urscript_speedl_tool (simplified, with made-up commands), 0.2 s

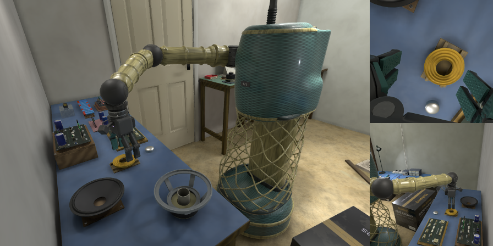R -237 393 618, 0 100 -1, -69 0 73, 103. Camera 463, -2 42 91, 100 4 0

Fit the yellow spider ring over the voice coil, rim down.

speedl(in_tool([0.011, 0.102, 0.015, 0.00, 0.00, 0.00]), a=5)
rq_move(22)
